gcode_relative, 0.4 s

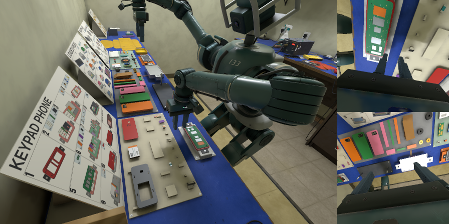R 433 -348 280, 0 0 -100, 0 -100 0, 110. L 364 137 47, 0 -1 -100, 100 4 0, 30. Base. Camera 580 596 480, -27 -76 -59, -95 30 5

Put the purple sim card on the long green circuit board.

T2 G91 G1 X37.6 Y-65.9 Z-13.2 A0.2 B0.0 C1.8 S29.8
